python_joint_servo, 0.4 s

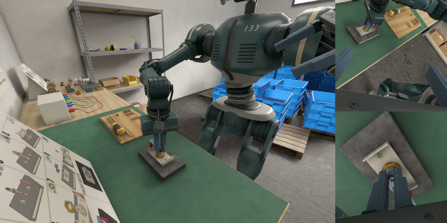R joints 68 10 -77 77 -114 94 -3, 486 -5 66, 1 -3 -100, 92 -38 1, 9. L joints 8 55 40 140 -61 92 13, 284 230 350, 34 -76 -55, -75 -57 34, 110. Torso joints 461. Base. Camera 716 337 388, -56 -72 -42, -78 63 -3
right.servo_j([1.195, 0.168, -1.353, 1.343, -1.982, 1.649, -0.057])
right.gripper.move(0.009)
left.servo_j([0.141, 0.958, 0.698, 2.445, -1.062, 1.604, 0.228])
left.gripper.move(0.110)
torso.move(0.461)
base.move(0.000, 0.000, 0.000)

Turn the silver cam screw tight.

right.servo_j([1.139, 0.162, -1.261, 1.334, -2.057, 1.700, 0.795])
right.gripper.move(0.000)
